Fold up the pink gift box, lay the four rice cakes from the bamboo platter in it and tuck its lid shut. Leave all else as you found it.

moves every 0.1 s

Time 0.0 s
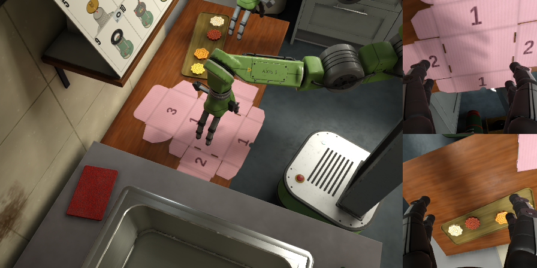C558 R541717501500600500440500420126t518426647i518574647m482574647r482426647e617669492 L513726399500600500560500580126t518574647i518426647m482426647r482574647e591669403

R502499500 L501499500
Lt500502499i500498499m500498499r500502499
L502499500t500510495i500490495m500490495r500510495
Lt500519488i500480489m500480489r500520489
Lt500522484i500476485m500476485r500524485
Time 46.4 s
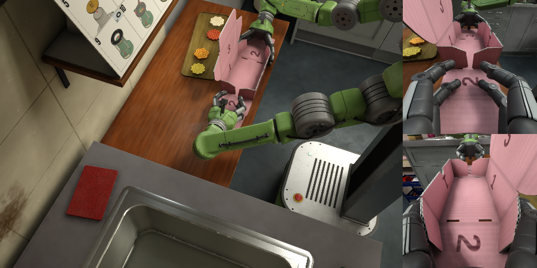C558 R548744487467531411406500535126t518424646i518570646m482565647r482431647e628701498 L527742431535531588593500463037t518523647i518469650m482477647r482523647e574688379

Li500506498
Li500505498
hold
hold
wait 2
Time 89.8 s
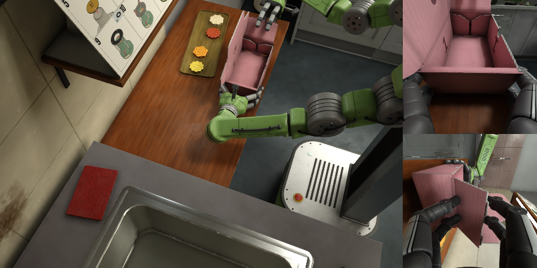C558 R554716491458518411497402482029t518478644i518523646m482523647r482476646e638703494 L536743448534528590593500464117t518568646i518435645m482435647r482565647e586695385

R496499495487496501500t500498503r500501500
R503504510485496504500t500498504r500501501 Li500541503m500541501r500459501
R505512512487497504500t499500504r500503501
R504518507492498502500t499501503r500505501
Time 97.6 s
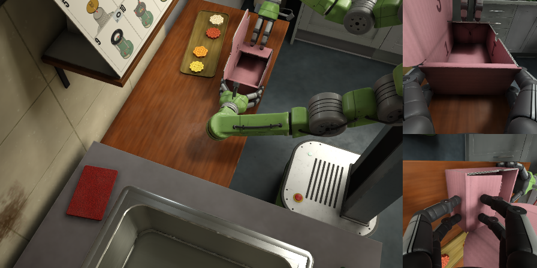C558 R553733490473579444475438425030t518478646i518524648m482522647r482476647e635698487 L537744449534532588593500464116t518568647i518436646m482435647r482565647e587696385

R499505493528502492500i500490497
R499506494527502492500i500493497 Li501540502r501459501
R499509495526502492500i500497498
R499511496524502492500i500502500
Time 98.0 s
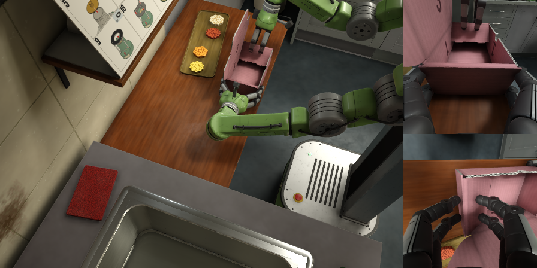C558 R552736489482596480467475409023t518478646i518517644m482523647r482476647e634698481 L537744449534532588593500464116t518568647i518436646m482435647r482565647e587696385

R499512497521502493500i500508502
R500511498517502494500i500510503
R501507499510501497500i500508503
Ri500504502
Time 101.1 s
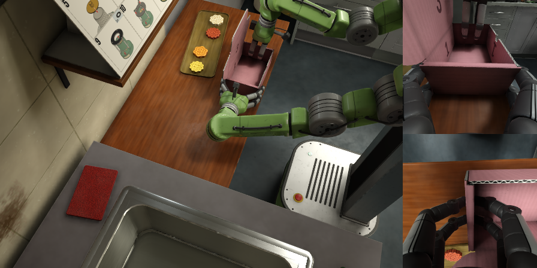C558 R553743490491600504464500407003t518491642i518511642m482510642r482491642e632699477 L537744449534531589593500464121t518570646i518433646m482433647r482567647e586696385

hold
Ri500483492m500482492r500518491 Lr500498501
Rt500504498i500492497m500492497r500509497 Lm500502501
Rt500499500i500500501m500500501r500500501 Lt500497502
Rt500499500i500501500m500501500r500499500
Rt500499500i500501500m500501500r500499500
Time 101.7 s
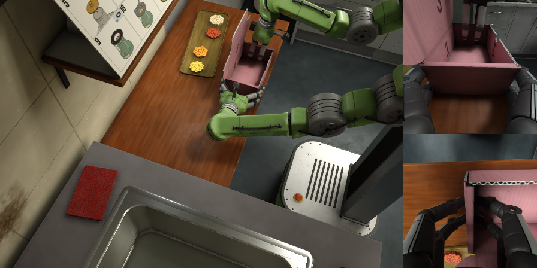C558 R553744490492600503464500407007t518489642i518512643m482512643r482489643e632699477 L537744449534531589593500464122t518572646i518433646m482433647r482568647e586696385

Rt500498500i500502499m500502499r500499499 Lt500495502i500507503
Rt500497500i500503500m500503500r500497500 Lt500494502r500497501
Rt500486503i500513503m500513503r500485503
Rt500485503i500515503m500514503r500482503 L502500501t500495501i500505502m500499500r500500499
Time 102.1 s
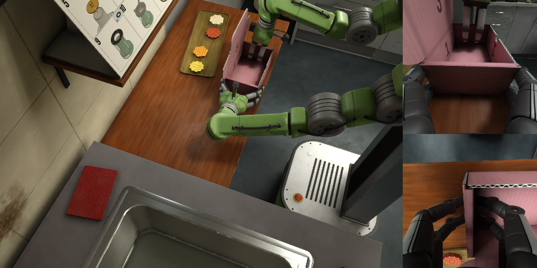C558 R553745490492600503464500407017t518484643i518517643m482517643r482484644e633700477 L536744449534531589593500464123t518571647i518432647m482433647r482567647e587696385

Rt500487503i500512503m500512503r500486503 Lt500494501i500508502m500505501r500496501
Ri500507502m500507502 Lt500491502i500513502m500511502r500490502
Rm500504501 Lt500493502i500512502
Rt500498501 Lt500495502i500508502m500506502r500493502
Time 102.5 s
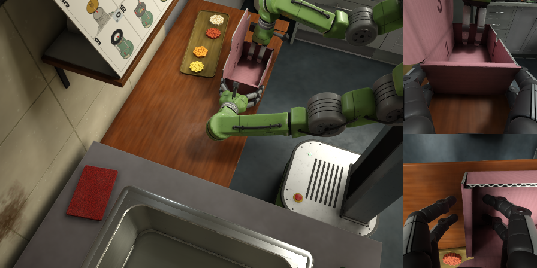C558 R553745490492600503464500407043t518470647i518529646m482529646r482470647e633700477 L537744449534531589593500464120t518570647i518434647m482434647r482566647e587696385

Ri500501500m500502500 Lt500497501i500505502m500504501r500496501
Lt500498501i500503502m500502501r500498501
Li500503501m500501500r500499500
Lt500498501i500503501m500501500
Rr500499500 Lt500498501i500503501m500501500r500501500
R501490500498500500500 Lt500498501i500502501m500501500
R501477500495501500500 Lm500500501
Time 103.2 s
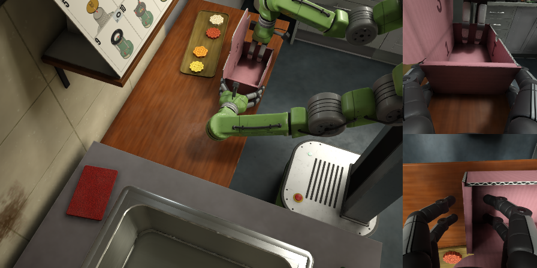C558 R553742490492600501464498407044t518469647i518530646m482530646r482470647e632699477 L537744449534531589593500464124t518571646i518431646m482433647r482568647e587696385

R501470501493501500500 Lt500497501i500505502m500502501r500498501
R500470501492500500500 Lt500495501i500509502m500505501r500495501
R499473498488500500500 Lt500493502i500513503m500510502r500491502
R497474493484500502500 Lt500492502i500513503m500510502r500490502
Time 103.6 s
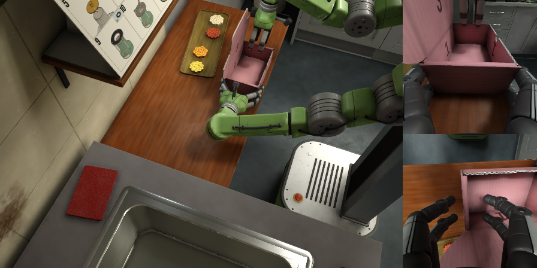C558 R553730489492599486463484408045t518469647i518530646m482531646r482469647e630693480 L537744449534531589593500464120t518570647i518434647m482434648r482567647e587696385

R496481489482499504500 Lt500494502i500509503m500507502r500493502
R495490486482499505500 Lt500496501i500506502m500505501r500495501
R495496486485500505500 Lt500498501i500504502m500503501r500497501
R496499488490500504500 Li500504501m500502500r500499500
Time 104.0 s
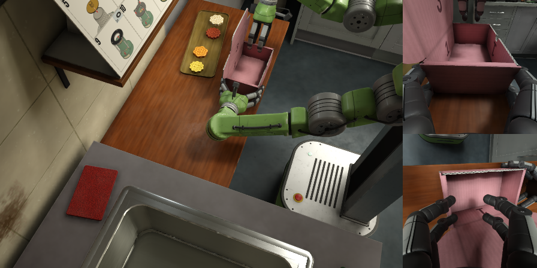C558 R550726483485592464466461414045t518469647i518530646m482531646r482469647e630690483 L537744449534531589593500464122t518570646i518432647m482434647r482567647e587696385

R498505492494500502500 Lt500499501i500503501m500501500r500499500
R500511496 Lr500499500
R501513499 Li500502501m500500501r500500501
R501514500 Li500503501m500501500r500499500
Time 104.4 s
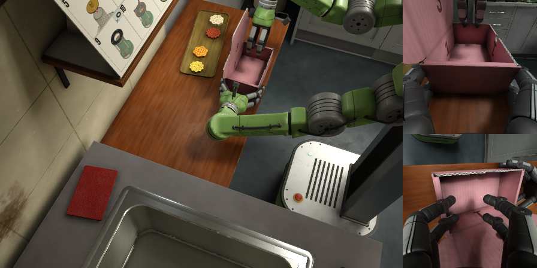C558 R549729481484591461466458416045t518469647i518530646m482531646r482473646e630692483 L537744449534531589593500464124t518572647i518431646m482432647r482568647e587696385

R501514500 Lt500496501i500506502m500503501r500497501
R502516500 Lt500493502i500512503m500509502r500492502
R502515500t501499500r500491502 Lt500493502i500513503m500509502r500492502
Rt501497500r500488503 Li500510503
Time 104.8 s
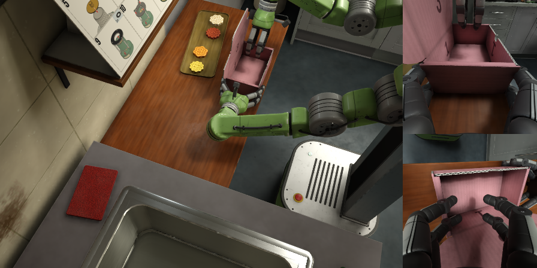C558 R549731481483591463466459415041t518472646i518530646m482531646r482478644e630693483 L537744449534531589593500464120t518569647i518433647m482434647r482566648e586696386

Rr500486503 Lt500496501i500508502m500507501r500494501
Rt500496500r500484503 Li500507502m500505501r500496501
Rt500495501r500483504 Lt500497501i500508502
R503501500t500489500i500506500m500505500r500475503 Lt500489503i500519504m500517503r500484503
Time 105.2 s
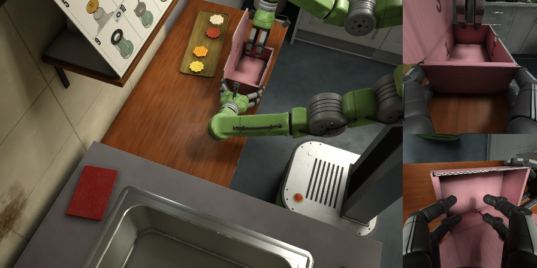C558 R549731481483592464466460415044t519470646i518530646m482531646r482476645e630693482 L537744449534531589593500464120t518570647i518433647m482434647r482566647e586696386

R503484501t500481500i500512500m500511500r500467502 Lt500479504i500534503m500532503r500469503
R504478507499499500500t500476499i500516500m500516500r500460498 Lt500472504i500543502m500541502r500458502
R506482513503499501500t500476498i500517500m500517500r500462494 Li500541501
R512491527513501501500t500489500r500471494 L500499495m500541501r500458501
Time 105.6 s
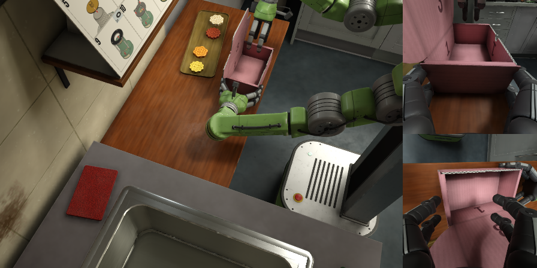C558 R551724485483593466467463413090t519442645i518548647m482548647r482433644e630690483 L537744449534531589593500464114t518566647i518436647m482435648r482565648e586696386

R517495544523502503500t500501501r500502500e511510498 L498499490
R518498553528503505500t500506501r500516503e507509499 L494500484m500542501e493497495
R516499554529503507500t500505501r500518504 L491499479500499500500m500540501
R502501548523497510500 L491499478
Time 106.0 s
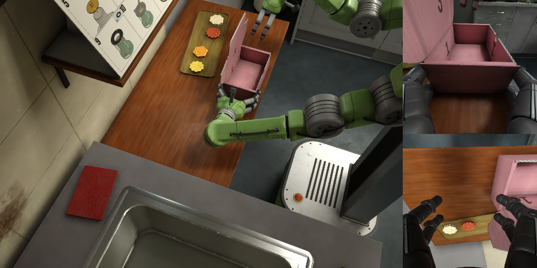C558 R556723508474597503466494406088t519447647i518552647m482552646r482445646e637695482 L533744442533530589594500465114t518566647i518436647m482435648r482565648e584695383

R484507538514489511500r500505501 L491500481
R464511532507480510500 L494500488
R449515529503473510500
R445515522501474509500
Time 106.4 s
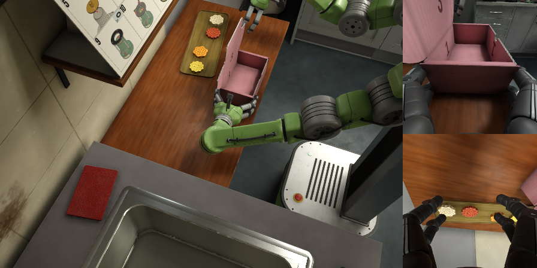C558 R539729521460592500497499400088t519448647i518552647m482552646r482448647e631699487 L531744438533531589594500465114t518566647i518435647m482435648r482565648e581694381

R449513514501478508500
R454511506501482507500
R457510501500485507500
R463508499500487506500
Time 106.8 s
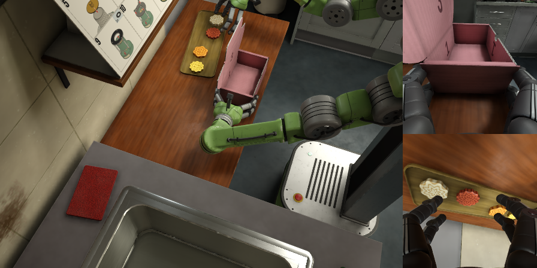C558 R519734523454588489522499402088t519448647i518552647m482552646r482448647e617695495 L531744438533531589594500465114t518566647i518435647m482435648r482564648e582694381

R469506499500490504500
R480504499500494503500
hold
hold
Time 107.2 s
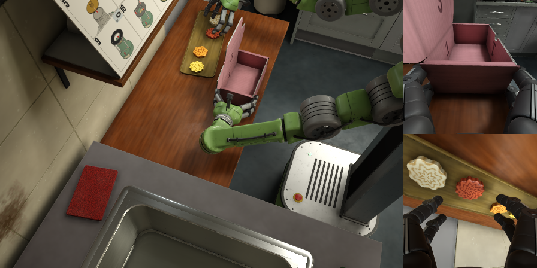C558 R512736523452587485529500404088t519448647i518552647m482552646r482448647e611691498 L531744438534531589594500465114t518566647i518435647m482435648r482564648e582694381

hold
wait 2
L501499499
R500500499
hold
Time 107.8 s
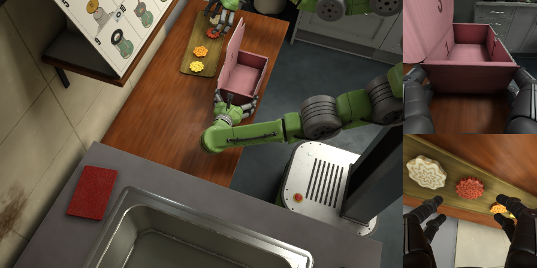C558 R512736522452587486529500404088t519448647i518552647m482552646r482448647e611691497 L531744438534531589594500465114t518566647i518435647m482435648r482564648e582694381

hold
hold
R495505498t500503500i500496500m500496500r500503500
R491512497t500504500i500495500m500495500r500504500
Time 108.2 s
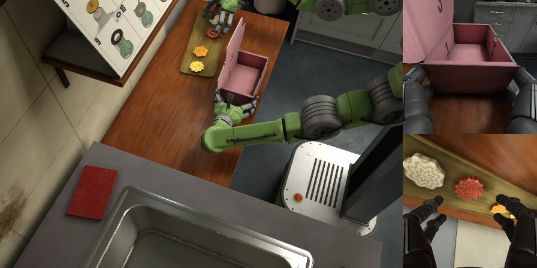C558 R511737522452587485530500404085t519449647i518550646m482550646r482449647e611691497 L532744438534531589594500465114t518566647i518435647m482435648r482564648e582694381

R492514497i500495500m500495500r500504500
R496513498t500503500i500497500r500504500
R499511499i500498500
R501511499t500502500
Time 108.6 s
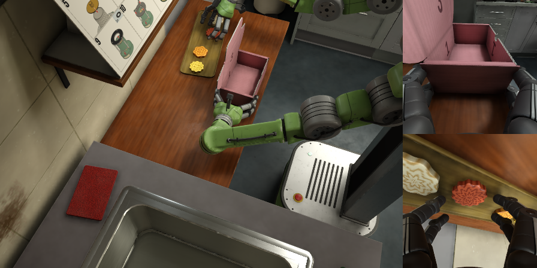C558 R509743521452587485529500404077t519453647i518546646m482546646r482453647e609691497 L531744438534531589594500465114t518566647i518435647m482435648r482564648e582694381

R501506500t500504500i500490500m500490500r500508500
Rt500501500i500499500m500499500r500501500
Rt500503500i500493500m500495500r500506500
Rt500499500i500502500m500504500r500497500
Rt500501500i500497500m500497500r500502500
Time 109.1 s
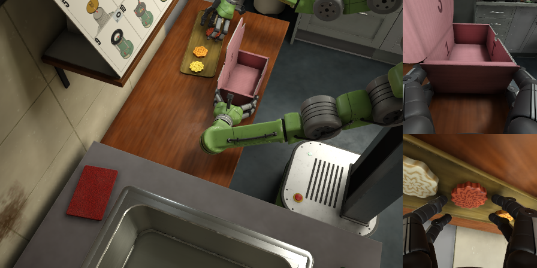C558 R509744521452587485529500404072t519455647i518544646m482543647r482457647e609691497 L531744438534531589594500465114t518566647i518435647m482435648r482564648e582694381

Rt500506500i500492500m500492500r500507500
Rt500512500i500488501m500488500r500512500
Rt500512500i500488501m500489500r500512500
Rt500505500i500489500m500495500r500505500
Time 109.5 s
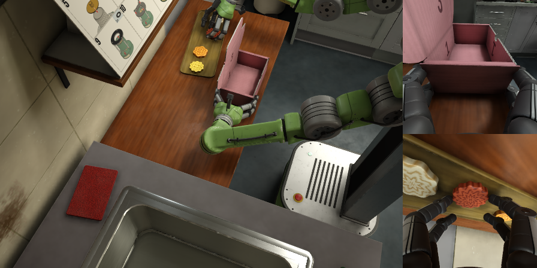C558 R509744521452587485529500404057t519465647i518538647m482531647r482468647e609691497 L532744438534531589594500465114t518566647i518435647m482435648r482564648e582694381

Ri500498499r500502499
Rt500505499i500492499m500495499r500506499
Rt500507498i500490498m500493498r500507498
Rt500508498i500488498m500492498r500508498
Rt500507499
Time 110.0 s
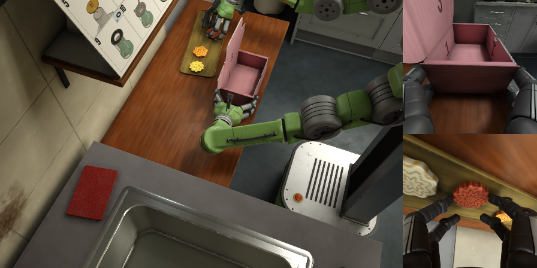C558 R508744521452587485529500404055t519467646i518538646m482524645r482475645e609691497 L531744438534531589594500465114t518566647i518435647m482435648r482564648e582694381

R502500500i500488499
R502496500m500499500r500501500
R502492500
R503486501
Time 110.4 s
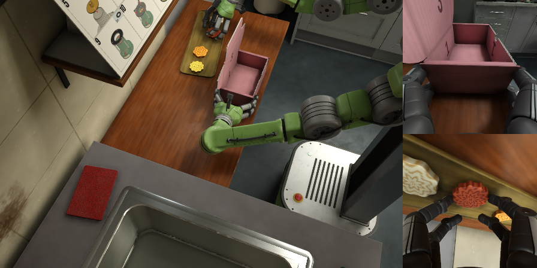C558 R509743521452587485529500404055t519466647i518537647m482522645r482478645e609691497 L531744438534531589594500465114t518566647i518435647m482435648r482564648e582694381

R506482501
R513480503
R522479503500502499500e512509499 Lt500476503i500542501m500541501e498499500
R537482503500508497500
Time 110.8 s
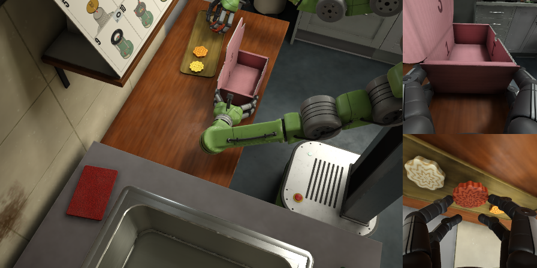C558 R514735522452587486528500404055t519466647i518537647m482522645r482478645e612693497 L531744438534531589594500465114t518566647i518435647m482435648r482565648e582694381

R550484500500515495500
R558486496500520493500
R561487489500524492500
R561487476499529490500
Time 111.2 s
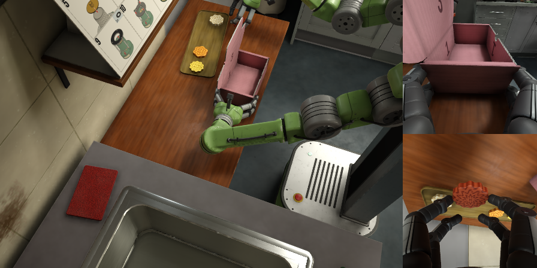C558 R537729521457590499501500400055t519466647i518537647m482522645r482478645e628700489 L532744438534531589594500465114t518565647i518436647m482435648r482565648e582694381

R557487464498532488500
R537489456498525490500
R513492451499515495500
R491495439501507501500
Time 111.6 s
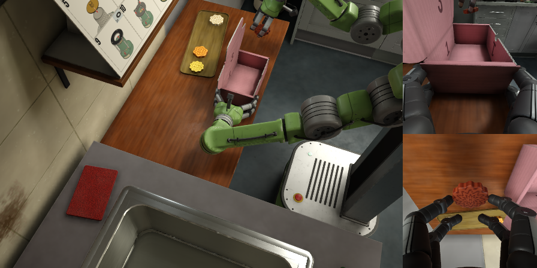C558 R553724504470595511466500406055t519466647i518537647m482522645r482478645e638700479 L532744437534531589594500465114t518565647i518436647m482435648r482565648e581693381

R478496429502502505500
R475498428502500508500
R478500434503500509500
R481503442503500509500
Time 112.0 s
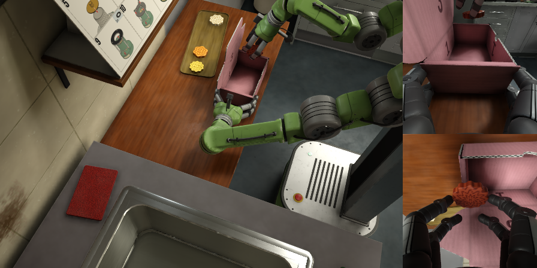C558 R543723475461591516464501407055t519466647i518537647m482522645r482478645e637700471 L531744438534531589594500465114t518565647i518436647m482435648r482565648e581693381

R484508450502499508500
R488521465501499506500
R493534479
R497539491
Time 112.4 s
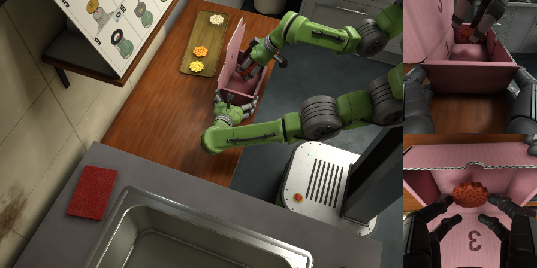C558 R537732459454587519464501407055t519466647i518537647m482522645r482478645e637703467 L531744437534531589594500465114t518565647i518436647m482435648r482565648e581693381

R500536497
R501526500
R502516501
R501506501
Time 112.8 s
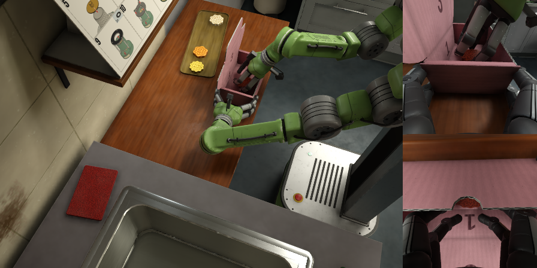C558 R537743458454587518464500407055t519466647i518537647m482522645r482478645e639705467 L531744438534531589594500465114t518565647i518436647m482435648r482565648e581693381

hold
hold
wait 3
R502499501
hold
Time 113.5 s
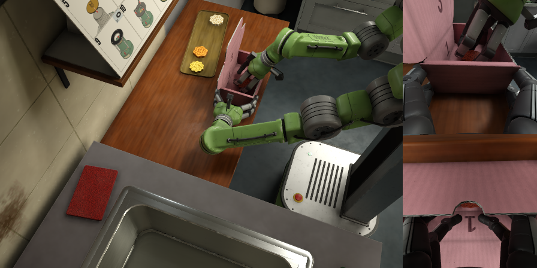C558 R537744458454587518464500407055t519466647i518537647m482522645r482478645e639705467 L531744437534531589594500465114t518565647i518436647m482435648r482565648e581693381

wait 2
Rt500504499i500494499
Rt500499500i500499500
Ri500501500m500501500r500499500
Rt500499500i500502500m500502500r500498500
Rt500498500i500502500m500503500r500497500
Rt500497500i500503500m500504500r500496500
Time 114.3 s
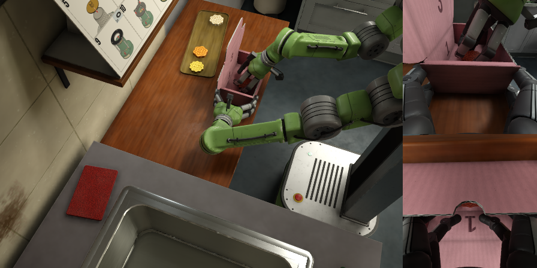C558 R537744458454587518464500407060t519463647i518540647m482524645r482476645e639705467 L531744437534531589594500465114t518565647i518436647m482435648r482565648e581693381

Rt500492500i500508500m500514501r500486501
Rt500488500i500513500m500521502r500479502
Rt500486500i500515500m500523502r500477502
Rt500492500i500509500
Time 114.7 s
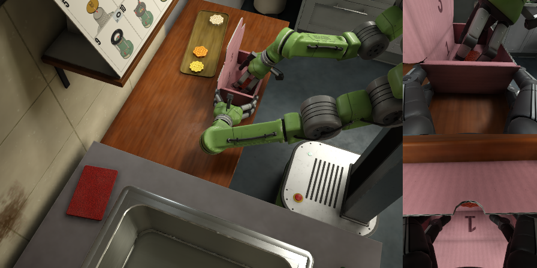C558 R537744458454587518464500407088t519449647i518554647m482546647r482453647e639705467 L531744437534531589594500465114t518565647i518436647m482435648r482565648e581693381

Ri500503500m500508500r500492500
Ri500498500
R501491501i500497500
R502476502m500501500
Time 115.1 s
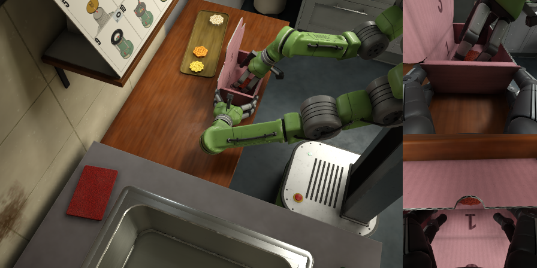C558 R537741458454587518464500407089t519448647i518553647m482551647r482449647e639705467 L531744437534531589594500465114t518565647i518436647m482435648r482565648e581693381

R502464503
R503459505
R507465517499500498500
R513476535498500495500r500499500
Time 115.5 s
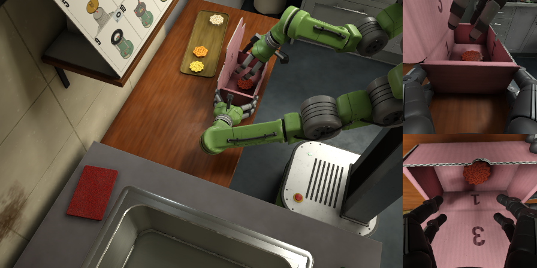C558 R539726463455588517464500407088t519448647i518552647m482551647r482449647e637701468 L531744437534531589594500465114t518565647i518436647m482435648r482565648e581693381

R519486552497500493500
R523493563497500491500
R526497570497500490500
R527501573497501490500
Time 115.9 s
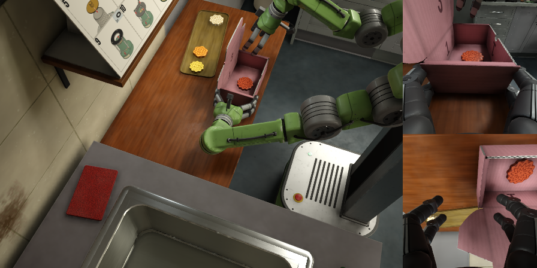C558 R549724490467593512465500406088t519448647i518552647m482551647r482448647e639699474 L531744438534531589594500465114t518565647i518436647m482435648r482565648e581693381

R523503568498500493500
R516505557499498496500
R497506548501492500500
R471508544502484505500
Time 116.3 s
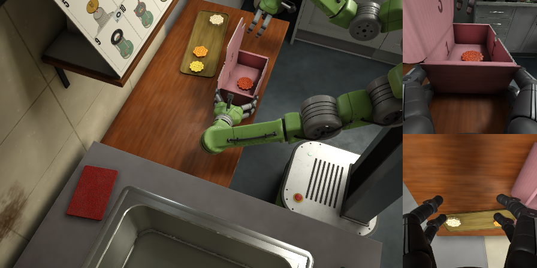C558 R551726514469595508473499404088t519448647i518552647m482551647r482448647e637698482 L532744438533531589594500465114t518565647i518436647m482435648r482565648e581694381

R448508535502477508500
R432508522502474510500
R428508506502475510500
R434507491501477509500
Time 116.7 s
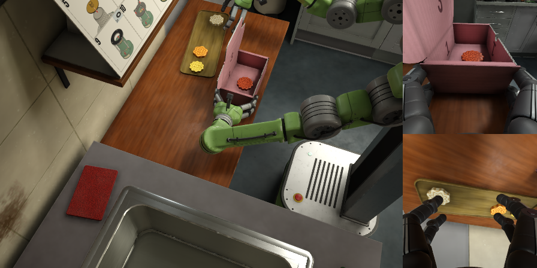C558 R523730521457590495509499400088t519448647i518552647m482551647r482448647e620694492 L531744438533531589594500465114t518565647i518436647m482435648r482565648e581693381

R447506478500480508500
R460506469500483506500
R470506463500487504500
R475506461500489503500
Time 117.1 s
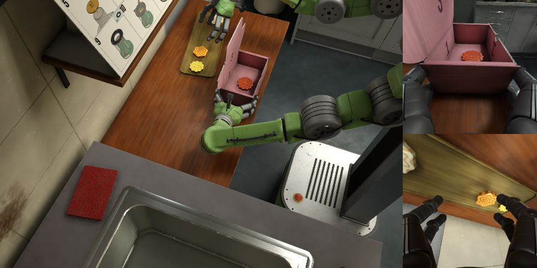C558 R506733508454588484531500405088t519448647i518552647m482551647r482448647e608689493 L531744438533531589594500465114t518565647i518436647m482435648r482565648e582694381

R479506463500490502500 Li500543501m500542501r500459501
R483505470500492502500
R488503479500495501500
R496501490
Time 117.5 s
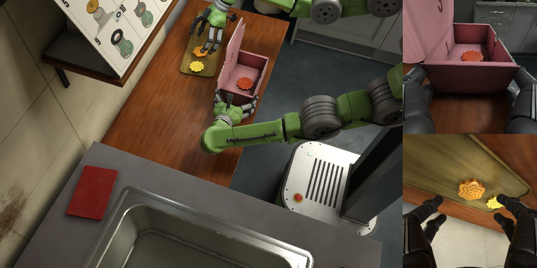C558 R500735497455587480541500409088t519448647i518552647m482551647r482448647e603687489 L531744438534531589594500465114t518565647i518436647m482435648r482565648e582694381

hold
hold
hold
R495506497t500505500i500496500m500496500r500504500
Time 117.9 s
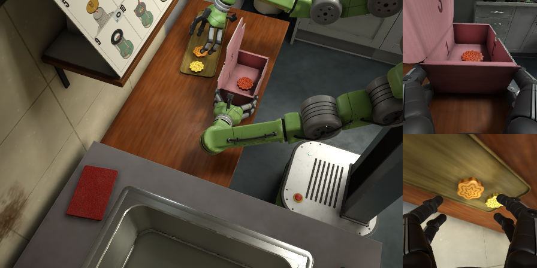C558 R500735497454587480541500409088t519448647i518552647m482551647r482448647e603687489 L531744438534531589594500465114t518565647i518436647m482435648r482565648e582694381

R490513494
R492515494i500496500m500496500r500504500
R497513497t500502500i500496500m500497500r500504500
R500512499500500501500
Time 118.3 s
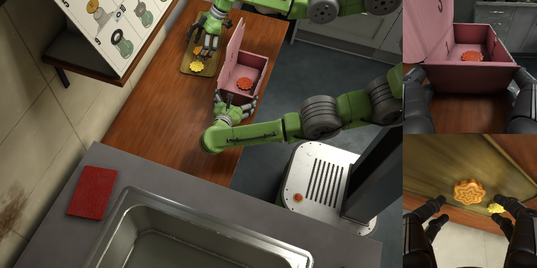C558 R496742495455587480541500409078t519453647i518547647m482547647r482453647e600686488 L531744438534531589594500465114t518565647i518436647m482435648r482565648e582694381

R501509500t500500499i500496500m500496500r500504500
R501506500t500509500i500485499m500484499r500515499
R501501500t500499500i500498500m500498500r500502500
Rt500499500i500503500m500504500r500496500
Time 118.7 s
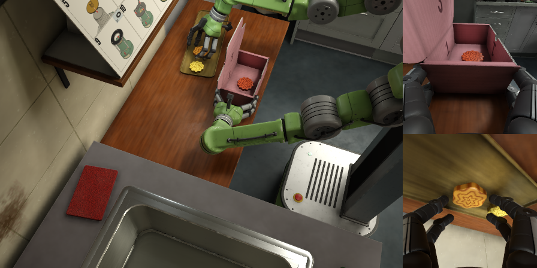C558 R496744494454586480541500409068t519456647i518540647m482539647r482461647e600686488 L531744438534531589594500465114t518565647i518436647m482435648r482565648e582694381

Ri500507500
Rt500501500i500501500m500499500r500501500
Rt500507500i500492500m500490500r500510500
Rt500512500i500488500m500488500r500512500
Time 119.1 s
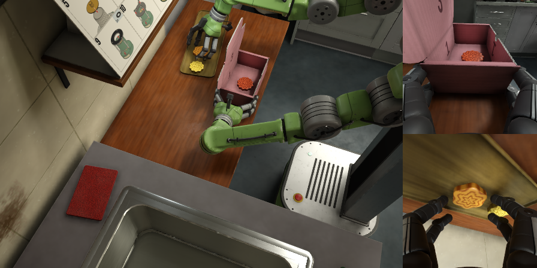C558 R496744494454587480541500409065t519459647i518540646m482538647r482462647e600686488 L531744438534531589594500465114t518565647i518436647m482435648r482565648e582694381

Rt500512500i500488500m500489500r500512500
Rt500506500i500495500m500495500r500505500
Rt499500500i500499500m500496500r500504500
Rt500503499i500494499m500495499r500504499
Rt500506499i500490499m500492498r500508498
